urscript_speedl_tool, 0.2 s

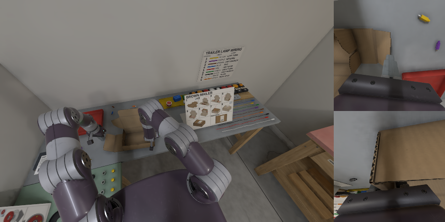R -104 826 473, -1 85 53, -98 8 -16, 29. L -451 757 400, 0 100 4, -100 0 3, 0. Base. Camera 849, 0 76 66, 100 0 0

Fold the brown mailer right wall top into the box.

speedl(in_tool([0.000, 0.000, 0.000, 0.00, 0.00, 0.00]), a=5) # right
rq_move(176) # right
speedl(in_tool([0.012, 0.065, 0.124, -0.01, 0.00, -0.62]), a=5) # left
rq_move(255) # left
set_base([0.000, 0.000, 0.00])
